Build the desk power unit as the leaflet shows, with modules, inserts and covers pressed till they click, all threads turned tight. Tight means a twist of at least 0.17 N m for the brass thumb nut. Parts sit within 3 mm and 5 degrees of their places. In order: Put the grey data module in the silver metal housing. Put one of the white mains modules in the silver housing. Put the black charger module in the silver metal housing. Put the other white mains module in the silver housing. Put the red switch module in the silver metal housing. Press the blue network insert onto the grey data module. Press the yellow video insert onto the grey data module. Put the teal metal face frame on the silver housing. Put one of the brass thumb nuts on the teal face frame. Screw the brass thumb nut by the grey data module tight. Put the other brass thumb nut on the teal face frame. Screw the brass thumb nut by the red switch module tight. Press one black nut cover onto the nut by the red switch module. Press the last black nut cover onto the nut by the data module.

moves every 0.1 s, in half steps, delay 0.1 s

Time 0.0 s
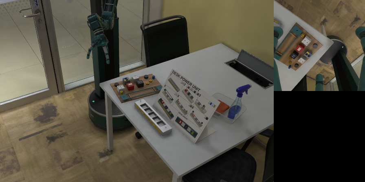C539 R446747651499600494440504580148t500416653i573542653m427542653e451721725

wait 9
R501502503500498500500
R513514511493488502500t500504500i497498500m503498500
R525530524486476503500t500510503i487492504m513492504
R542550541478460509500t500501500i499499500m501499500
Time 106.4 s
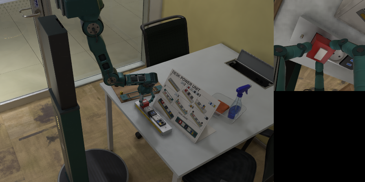C539 R519812616500600499553499415043t500475650i528516652m472516652e466740585

R500510500i469488485m531487485
R500514500i469488485m531487484
R502512500i469488485m531487484
R502510500i469488485m531487484
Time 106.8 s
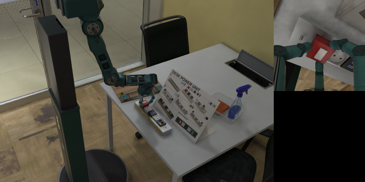C539 R519815616500600499553499415043t500475650i528516651m472516652e466740586

R500512500i469488485m531487485
Ri469488485m531487485
Ri469488485m531488485
Ri469488485m531488485
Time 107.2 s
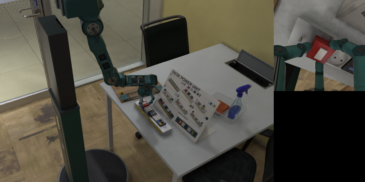C539 R519816616500600499553499415042t500475650i528516651m472516651e467739586

Ri469488485m531488485
Rt500516492i465486481m535485481
R500506500t500518492i463484479m537484479
R500510500t500519491i462484478m538484478
R500514500i462484478m538484478
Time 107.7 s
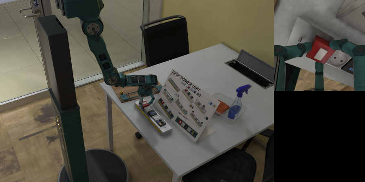C539 R519817616500600499553499415042t500475650i527516651m473516651e467739586

R500516500i462484478m538484478
R500518500i462484478m538484478
R500520500i462484478m538484478
R502520500i462484478m538484478
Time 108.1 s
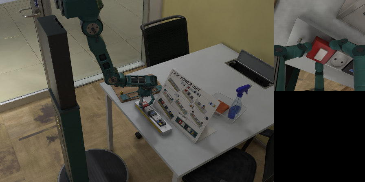C539 R519818616501600499553499415042t500475649i527516651m473516651e468739586

R502518500t500518492i462484478m538484478
Rt500520490i466481480m534480480
hold
hold
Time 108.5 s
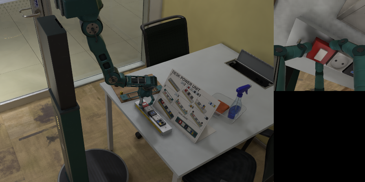C539 R519819616501600499553499415042t500476649i527516651m473516651e468739586

R504502503
hold
hold
hold
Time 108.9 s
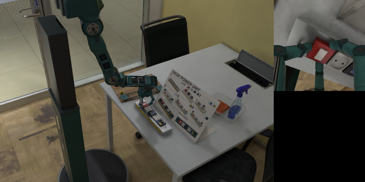C539 R519819616500600498553499415042t500476649i527516651m472516651e468739586

R500500500500500500500
hold
hold
hold
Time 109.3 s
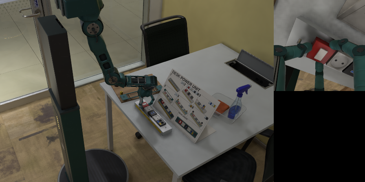C539 R519818616500600498553498415042t500476649i527516651m473516651e468739586

hold
R500500500
hold
hold
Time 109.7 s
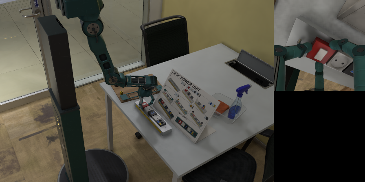C539 R519818616500600498553499415042t500476649i527516651m473516651e467739586

hold
Rt500513495i478487490m522487490
Rt500502499i496498499m504498499
Rt500499500i501500500m499500500
Rt500499500
Rt500498500i501500500m499500500
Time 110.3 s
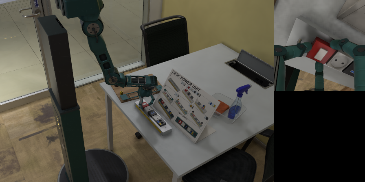C539 R519818616500600498553499415045t500474650i529517652m471517652e467739586

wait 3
R500500500
Rm499500500
R502488502500500498500
R503460505
R506434511503500494500t500495502m501500500
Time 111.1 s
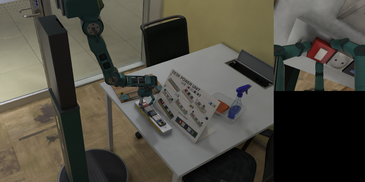C539 R519818616500600498553498415049t500472650i530517652m469518652e467739586

R511424529508500489500t500504500i489494497m512493497
R517420548514500482500t500513496i479488492m522487492
R524422564517500475500t500499502i500500501m500500501
R529426573522498472500t500499503i502501503m498501503
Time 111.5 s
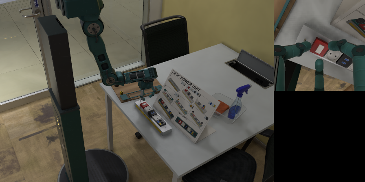C539 R521802622509600504553499415032t500476650i521512649m479512649e463740585

R530428577524498472500t500495503i505503504m495503504
R532426577521500476500t500508497i489494496m512493496
R534426578518500483500t500502500i499499501m502499500
R534426578514498490500t500506498i494497498m507496497
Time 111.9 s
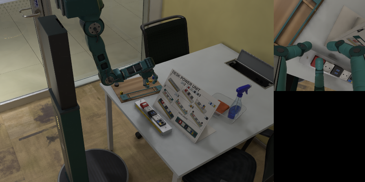C539 R528786638528594519553501416031t500475651i520512651m480512651e461741587

R535426580509498498500t500496502i505503503m495503503
R535426580503498505500t500498502i503502502
R535426580498500510500t500497502
R535426580493500513500
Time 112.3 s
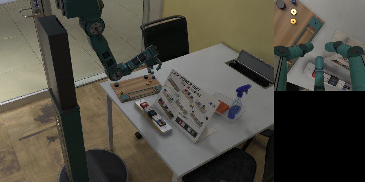C539 R535770655530592525554505416029t500476652i520511652m481511652e472737595

R534426578489500514500
R530432569489498514500
R522446553492498511500
R514464535495500507500
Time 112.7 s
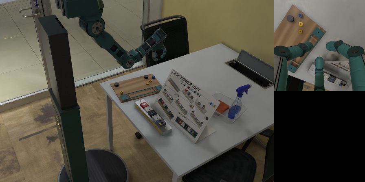C539 R542755671520596519554505416032t500476653i521512653m479512653e489724610

R507482516
hold
hold
hold
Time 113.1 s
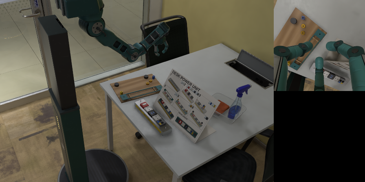C539 R544751676517597516554504416032t500476653i521512653m479512653e494718615

hold
B505500491
B513500475
B522499459
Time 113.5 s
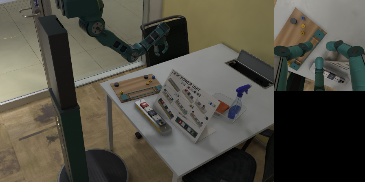C539 R545750675518597516553504416032t500476653i521512653m479512653e494718615

R508504499 B525499453
B523499460
B514500477
hold
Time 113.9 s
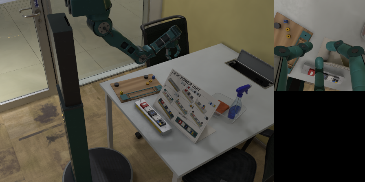C539 R567751664519597514543504410032t500476653i521512653m479512653e508719610

R486494501
hold
hold
hold
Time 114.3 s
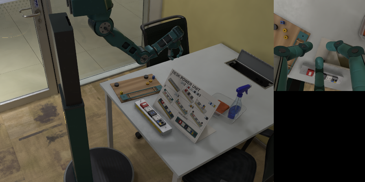C539 R567750663520597514542504409032t500476653i521512653m479512653e509718610

hold
hold
hold
hold
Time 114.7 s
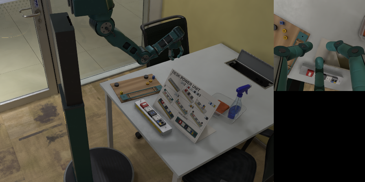C539 R569751663519597514542504409032t500476653i521512653m479512653e509718610

hold
B500500502
B502500511
B505500527
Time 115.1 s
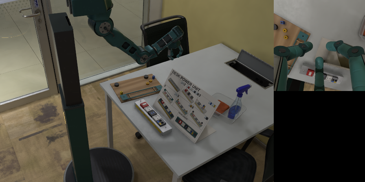C539 R568751663520597514542504409032t500476653i521512653m479512653e509718610

R498500502 B508500544
R498500506 B510500557
B511501565
R499502504 B511501567
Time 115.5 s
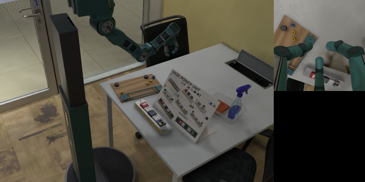C539 R559751678518597516552504415032t500476653i521512653m479512653e507719619

B511501562
B509500551
B507500537
R501498496 B503500520
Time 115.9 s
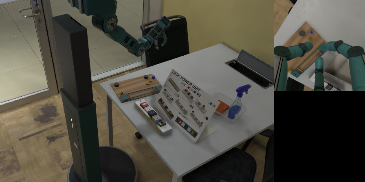C539 R543751701515597519566504425032t500476653i521512653m479512653e502719633

hold
R502498494
R501498496
hold
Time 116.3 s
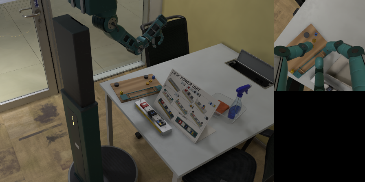C539 R539751705514597519569504428032t500476653i521512653m479512653e501719635

hold
hold
hold
hold
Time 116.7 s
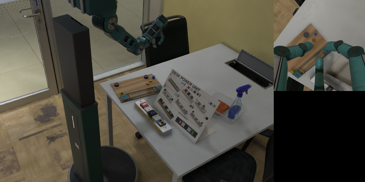C539 R539751705514597519569504428032t500476653i521512653m479512653e501718635

hold
R500506500e500506500
R500518500e500518500
R500530500e500532500
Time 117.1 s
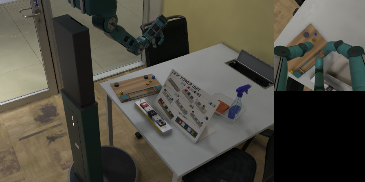C539 R539751704514597519569504428032t500476653i521512653m479512653e501719635

R500540500e500540500
R500550500e498544499
R500552500e499544497
R500546500e498542499
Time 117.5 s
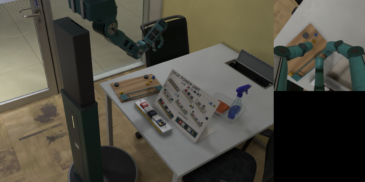C539 R539760704514597519569504428032t500476653i521512653m479512653e501727635

R500540500e500540500
R500542500e500542500
R500544500e500544500
R500544500e500544500
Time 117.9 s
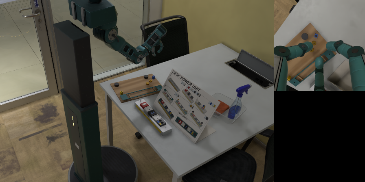C539 R539769704514597519569504428032t500476653i521512653m479512653e501736635

R500538500e500542500
R500538500e500542500
R500540500e500542500
R500542500e500542500
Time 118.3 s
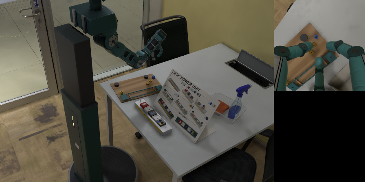C539 R539778704514597519569504428032t500476653i521512653m479512653e501745635

R500544500e500542500
R500544500e500542500
R500540500e500542500
R500540500e500542500
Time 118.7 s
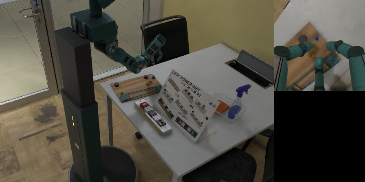C539 R539788704514597519569504428032t500476653i521512653m479512653e501754635

R500538500e500542500
R500534500e502540501
R500522500e503530503
hold
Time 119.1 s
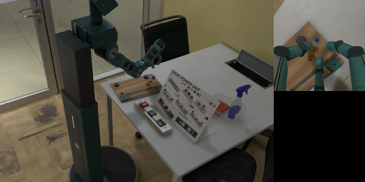C539 R539796704514597519569504428032t500476653i521512653m479512653e501763635

hold
hold
hold
hold
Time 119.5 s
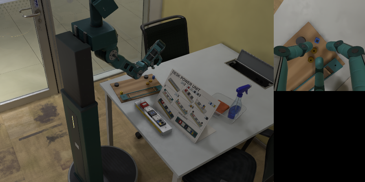C539 R539796704514597519569504428032t500476653i521512653m479512653e501764635

R501518503494498504500
R503534503486498509500
R506548507479498515500
R505554509478496517500
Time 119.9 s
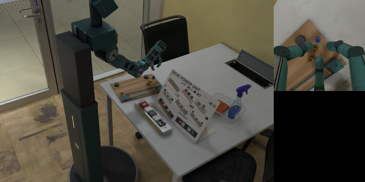C539 R540801705509599512570502428032t500476653i521512653m479512653e503762637

R502546505481496514500
R500530500487498510500
R499514497494498504500
hold
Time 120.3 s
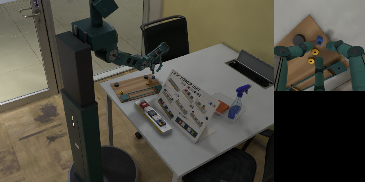C539 R540810705500600500571500430032t500476653i521512653m479512653e508752643

hold
hold
R500510500500496500500
R500520500500492500500
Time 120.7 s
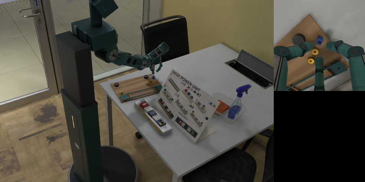C539 R540810705500600500572500430032t500476653i521512653m479512653e508752644

R499532502500488500500
R499538502500486500500
R498540499
R500534500500496500500
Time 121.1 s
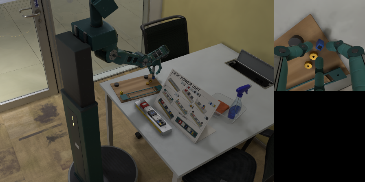C539 R539817705500600500577500437032t500476653i521512653m479512653e509748646

R500524500
R500512500
hold
R500502500
